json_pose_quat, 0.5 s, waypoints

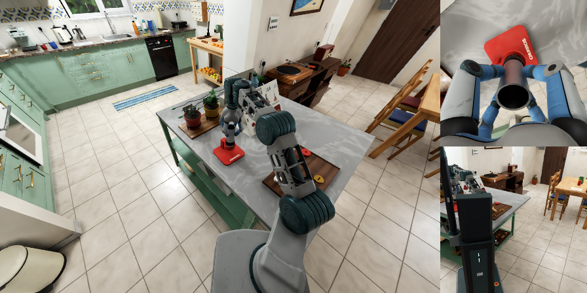R 650 172 200, 0 0 -100, -88 47 0, 47, tips 0 -33 157, 33 0 158, 0 32 158, -32 0 158. Base. Camera 19 171 753, 67 7 -74, 10 -100 0
{"arm": {"position": [0.650, 0.172, 0.200], "rotation": [0.001, 0.513, -0.858, -0.001], "gripper": 0.047, "thumb": [0.000, -0.033, 0.157], "index": [0.033, 0.000, 0.158], "middle": [0.000, 0.032, 0.158], "ring": [-0.032, 0.000, 0.158]}, "base": [0.000, 0.000, 0.000]}

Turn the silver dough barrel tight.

{"arm": {"position": [0.650, 0.171, 0.200], "rotation": [0.000, 0.067, -0.998, -0.001], "gripper": 0.030, "thumb": [0.000, -0.023, 0.154], "index": [0.017, 0.000, 0.152], "middle": [0.000, 0.016, 0.152], "ring": [-0.015, 0.000, 0.151]}}
